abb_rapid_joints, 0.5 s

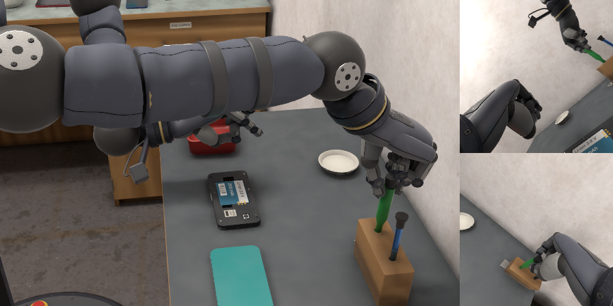R joints 50 36 -57 70 53 -48 11, 667 -233 1018, -1 2 -100, 95 31 0, 0, tips 15 37 124, 16 62 125, 7 44 64, -10 41 57, -22 41 52. L joints 19 -1 -81 64 -78 -88 103, 489 -37 976, 83 26 -49, -51 2 -86, 0, tips 21 -44 81, 17 -48 124, 6 -44 74, -10 -40 66, -23 -38 60. Torso joints 921. Base. Camera 509 -868 1489, -6 83 -56, 100 7 -1
T_ROB_R: MoveAbsJ [49.6,35.5,-56.6,69.8,52.7,-48.3,10.7], vmax, fine, tool0;
T_ROB_R: g_MoveTo 0.5;
T_ROB_R: Set_thumb [15.2,37.4,124.0];
T_ROB_R: Set_index [15.6,62.0,125.0];
T_ROB_R: Set_middle [6.7,43.7,63.8];
T_ROB_R: Set_ring [-10.2,40.9,57.3];
T_ROB_R: Set_little [-21.5,40.7,51.7];
T_ROB_L: MoveAbsJ [19.5,-0.9,-81.4,64.2,-78.1,-87.5,102.5], vmax, fine, tool0;
T_ROB_L: g_MoveTo 0.0;
T_ROB_L: Set_thumb [21.1,-44.0,80.6];
T_ROB_L: Set_index [17.2,-47.9,124.4];
T_ROB_L: Set_middle [6.1,-43.7,74.1];
T_ROB_L: Set_ring [-10.2,-40.4,66.4];
T_ROB_L: Set_little [-22.6,-38.3,60.1];
Set_torso [921.0];
Set_base [0.0,0.0,0.0];

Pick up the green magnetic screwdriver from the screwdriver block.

T_ROB_R: MoveAbsJ [51.0,36.8,-57.8,71.7,53.5,-49.4,12.1], vmax, fine, tool0;
T_ROB_R: g_MoveTo 0.0;
T_ROB_R: Set_thumb [17.3,55.2,116.5];
T_ROB_R: Set_index [18.5,44.0,118.6];
T_ROB_R: Set_middle [6.7,44.8,63.1];
T_ROB_R: Set_ring [-10.0,42.4,55.7];
T_ROB_R: Set_little [-21.2,40.8,51.5];
T_ROB_L: MoveAbsJ [19.5,-0.8,-81.4,64.5,-78.1,-87.5,102.4], vmax, fine, tool0;
T_ROB_L: Set_thumb [21.1,-43.9,80.6];
T_ROB_L: Set_index [16.8,-47.8,125.0];
T_ROB_L: Set_middle [5.9,-43.9,74.8];
T_ROB_L: Set_ring [-9.9,-40.3,66.1];
T_ROB_L: Set_little [-22.6,-38.4,60.0];
Set_base [0.2,-0.1,0.0];
